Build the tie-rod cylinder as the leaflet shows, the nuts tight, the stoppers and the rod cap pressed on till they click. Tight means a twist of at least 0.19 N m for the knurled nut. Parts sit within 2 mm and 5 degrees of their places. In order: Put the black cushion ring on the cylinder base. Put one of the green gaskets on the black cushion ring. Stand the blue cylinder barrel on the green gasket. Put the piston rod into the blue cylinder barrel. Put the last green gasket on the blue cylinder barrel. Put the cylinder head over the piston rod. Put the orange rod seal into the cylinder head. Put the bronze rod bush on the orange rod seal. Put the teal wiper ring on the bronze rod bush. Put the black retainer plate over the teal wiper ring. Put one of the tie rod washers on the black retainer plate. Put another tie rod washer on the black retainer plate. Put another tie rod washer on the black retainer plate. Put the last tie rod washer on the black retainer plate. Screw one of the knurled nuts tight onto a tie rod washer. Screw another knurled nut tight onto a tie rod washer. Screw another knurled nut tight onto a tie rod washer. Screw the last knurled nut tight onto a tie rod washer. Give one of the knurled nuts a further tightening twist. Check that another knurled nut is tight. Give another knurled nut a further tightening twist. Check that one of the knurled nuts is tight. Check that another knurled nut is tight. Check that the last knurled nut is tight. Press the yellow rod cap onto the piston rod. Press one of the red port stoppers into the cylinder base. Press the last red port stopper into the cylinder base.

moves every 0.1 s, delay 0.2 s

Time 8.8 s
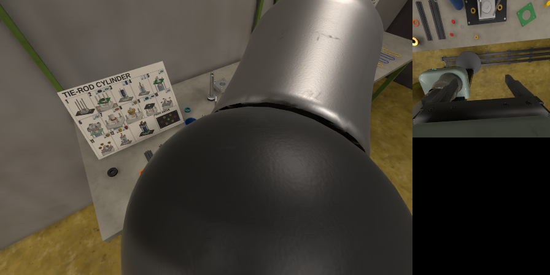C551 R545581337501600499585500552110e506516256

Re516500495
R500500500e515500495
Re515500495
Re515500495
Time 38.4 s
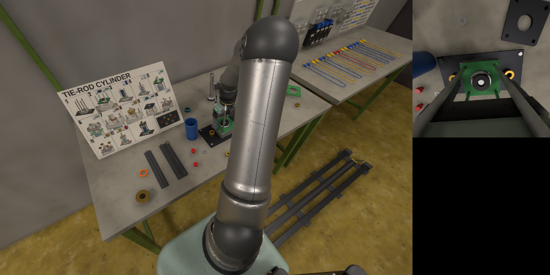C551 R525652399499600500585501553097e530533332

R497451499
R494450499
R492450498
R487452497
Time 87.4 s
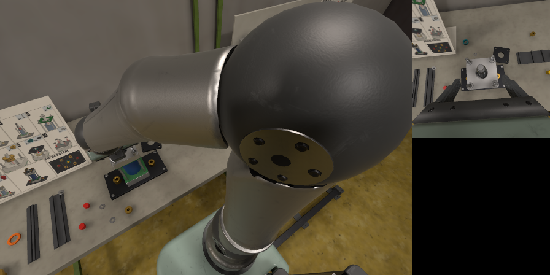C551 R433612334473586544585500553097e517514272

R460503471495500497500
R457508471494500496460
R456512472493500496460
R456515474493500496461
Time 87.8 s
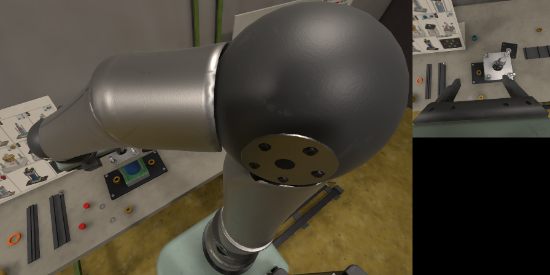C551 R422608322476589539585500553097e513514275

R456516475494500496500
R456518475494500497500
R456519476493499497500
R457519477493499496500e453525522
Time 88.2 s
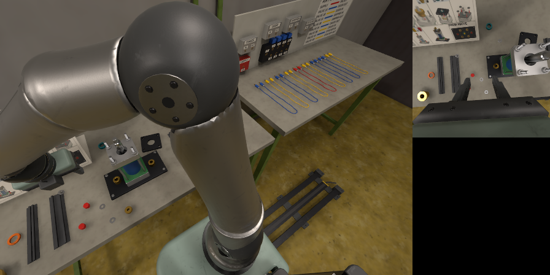C551 R402614310482594530585499553050e494518289

R457520477494500496500
R457522478494500497500
R458522477493500497500
R458523479493500496500
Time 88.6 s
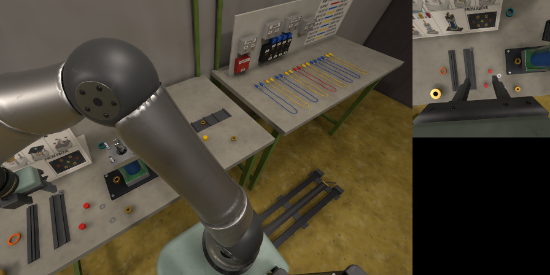C551 R383623300488597521585499553050e473529298

R458525479494499496500
R459527478494499497500
R460528479494500497500
R462530481494500497500
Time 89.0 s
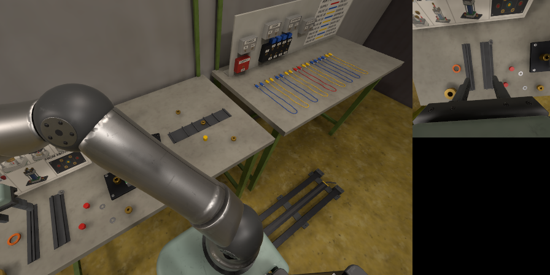C551 R364633290494599511585499553050e452546299

R467532484495500498500
R474532488496500499500
R484525492
R492517496
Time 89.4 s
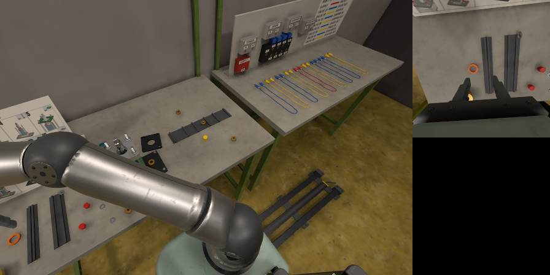C551 R348646282499600502585499553050e436567295

R497507499500500500500
R499502500
hold
hold
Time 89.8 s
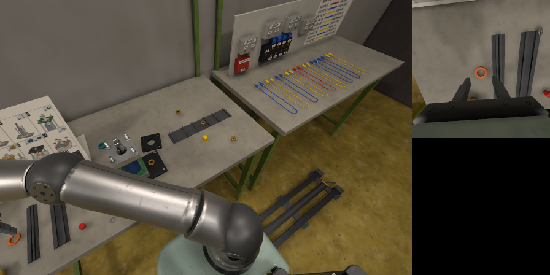C551 R344654280500600500585500553050e431577292

hold
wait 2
R499506501
R499513501e498508503
R499519501e497511504
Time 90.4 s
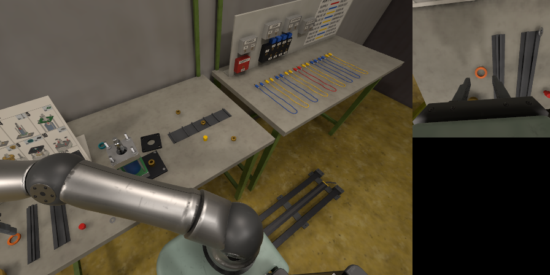C551 R344654280500600500585500553050e431577292

R499520502
R499516502
R500510501
R500505500
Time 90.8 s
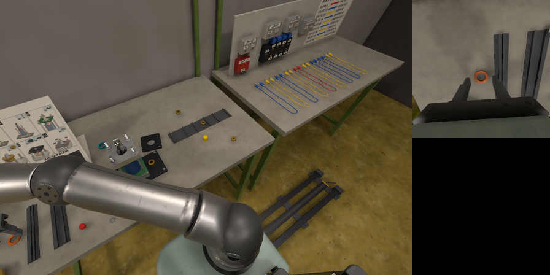C551 R343662280500600500585500553050e430581293

R500503500
R500502500
R500501500500500500460
R500500500500500500460
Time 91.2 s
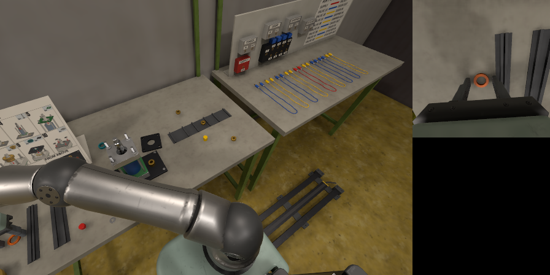C551 R343665280500600500585500553050e430582293

R500500500500500500460
R500500500500500500490
R500500500500500500490
R500496500500500500490
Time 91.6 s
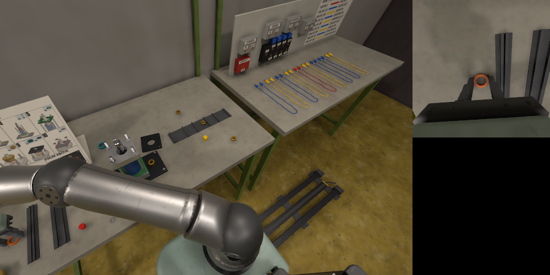C551 R343665280500600500585500553034e430582293

R500491500
R500483500
R500478500
R500480500
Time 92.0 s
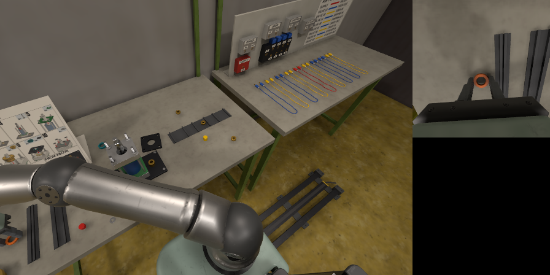C551 R343662280500600500585500553034e430582293

R500486500
R500493500
hold
R500500500
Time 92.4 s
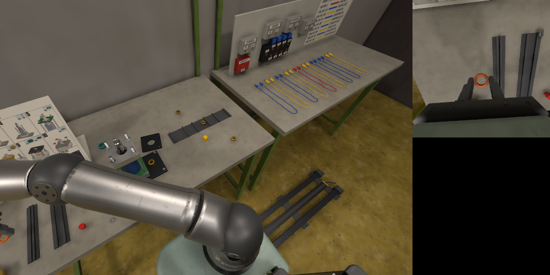C551 R343654281500600500585500553034e431578292

R500500500
R500499500
R501494501
R504486503
R513476508500499500500
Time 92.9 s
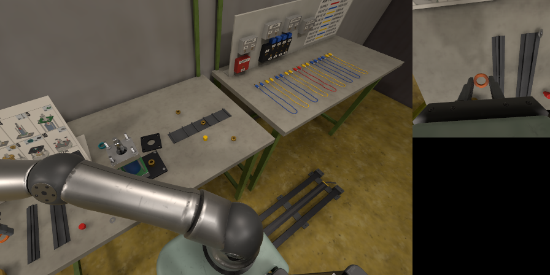C551 R343654281500600500585500553034e431578292

R521469515500498500500
R529466520500497500500
R534467523500497500500e531459525
R537469525500497499500
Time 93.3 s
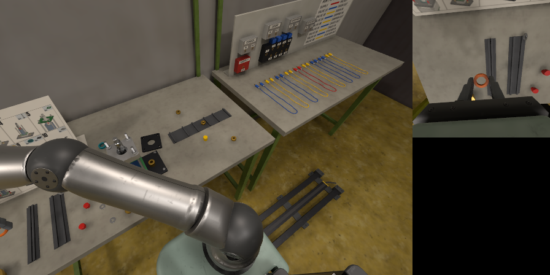C551 R348645284500600500584500554034e436567296

R538471526500496499500
R538473526499496499500
R539474527500496499500
R540476528500496499500
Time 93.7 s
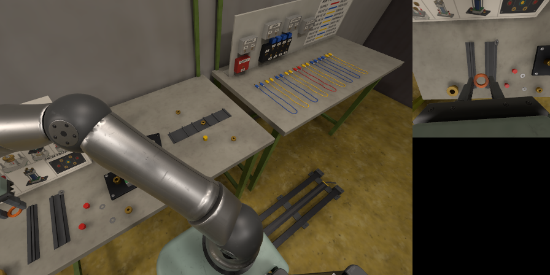C551 R364631295500600501581500559034e452550306

R540476527500496500500
R540477528500497500500e540476508
R541478528499497499500
R541480529499496499500
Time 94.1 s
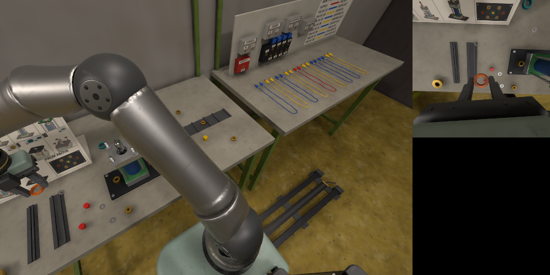C551 R382620307499600501577500564034e469536310

R541480529500496499500
R541481529500496499500
R542482529500497499500
R542484529500497500500
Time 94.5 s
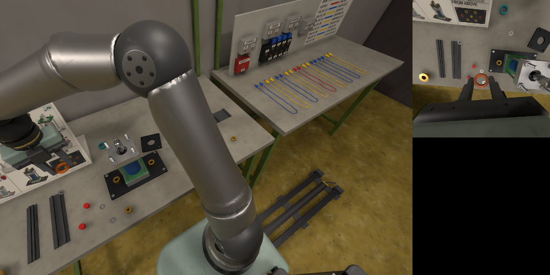C551 R400611319500600500573500568034e487527310

R542486529500496500500
R540491528500497499500
R536496525500498499500
R525502518
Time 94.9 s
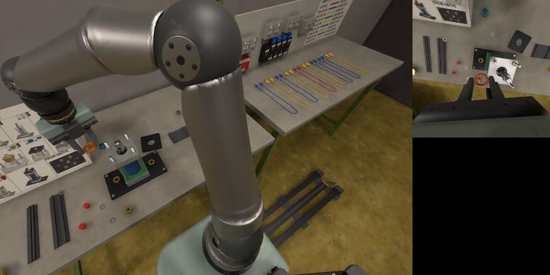C551 R418604332499600500569501572034e501520303

R514506510
R505505504
hold
R500500500
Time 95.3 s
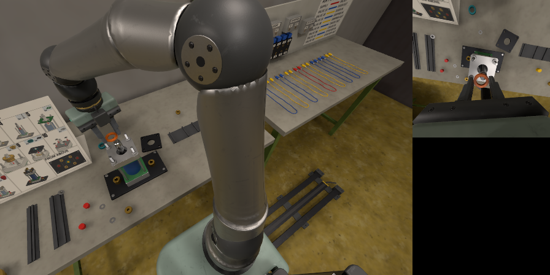C551 R430604339500600500568500573034e507518299

hold
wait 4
R500502501
R500505501
R500509501e501502507
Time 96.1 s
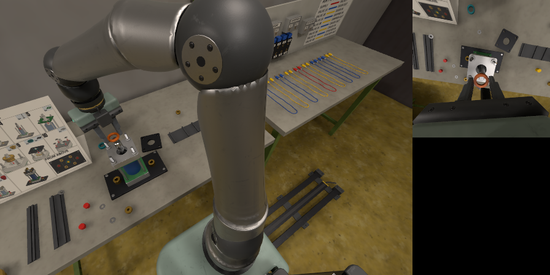C551 R430604340500600500568500573034e507518300

R500513500
R500513500
R500511500
R500512500
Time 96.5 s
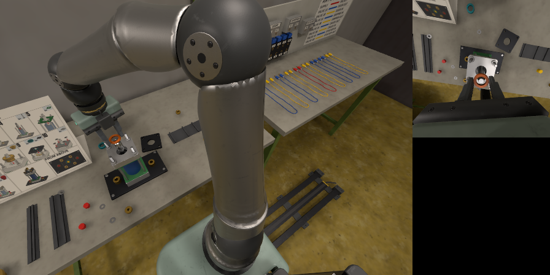C551 R430608340500600500568500573034e507518302

R500517500
R500521500
R500523500
R500518500
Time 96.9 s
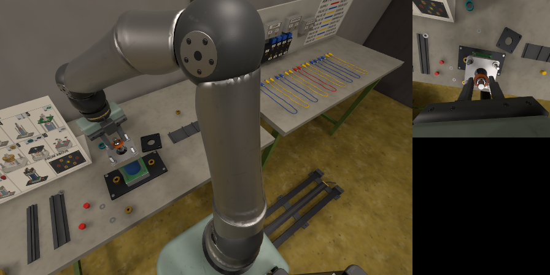C551 R430614340500600500568500573034e506519305

R500511500
R500505500
R500503500
hold
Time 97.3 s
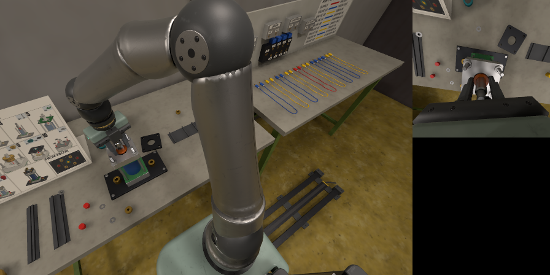C551 R430622340500600500568500573034e504521308

hold
R500501500500500500515
R500501500500500500509
hold
hold
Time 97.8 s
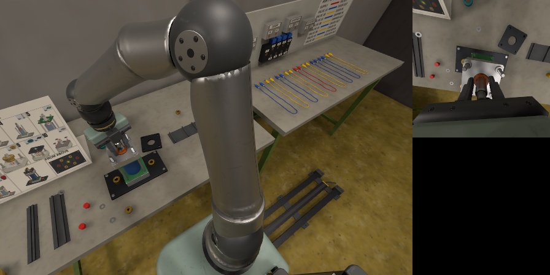C551 R430622340500600500568500573045e504521308

hold
hold
R500494500
R500484500
R500469500
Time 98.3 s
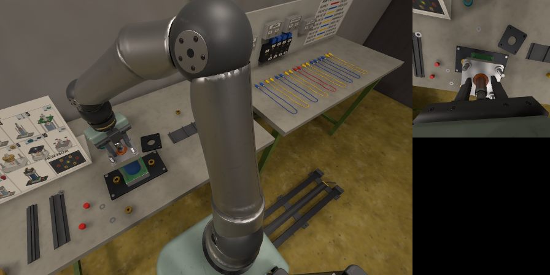C551 R430622340500600500568500573043e504521308

R500459500
R500460500
R498467498
R491480489
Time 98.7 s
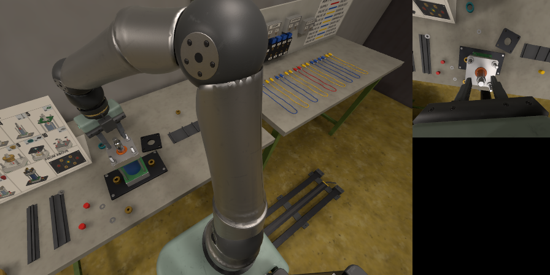C551 R430608340500600500568500573043e506519302

R481493479
R472503470
R466508464500500500521
R464512460e479509515
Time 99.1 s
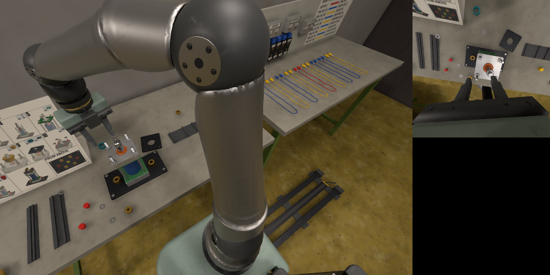C551 R424601334500600500568500573043e506518299

R463514460
R464515461
R464516460
R464517461
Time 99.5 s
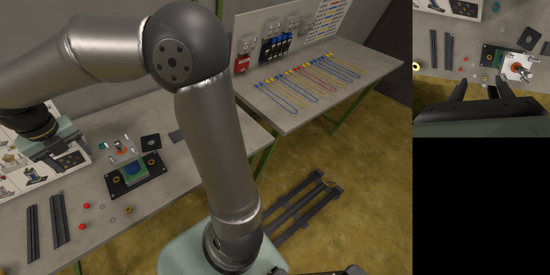C551 R408606317500600500568500573064e496521305

R464517462
R464518461
R465519462
R465520462
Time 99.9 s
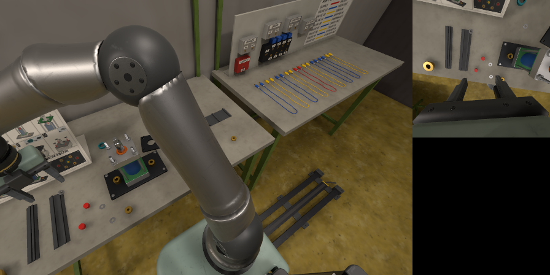C551 R392614299500600500568500573064e481528307

R465520462
R466521462e462526490
R466522463
R466523464
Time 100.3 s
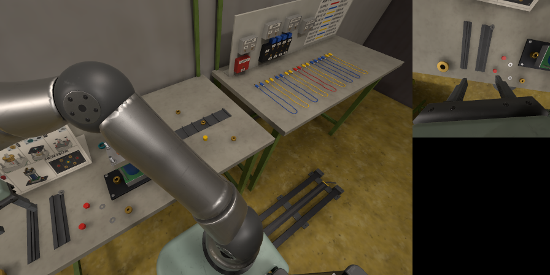C551 R377623283501600500568499573064e463537304

R466525463
R467527464
R468529466
R472531470
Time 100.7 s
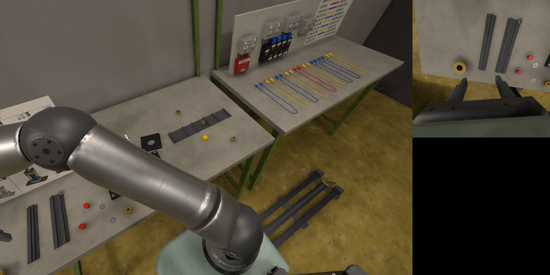C551 R362633267501600500568499573064e447551296

R476531475
R485525485
R493518494
R498509500
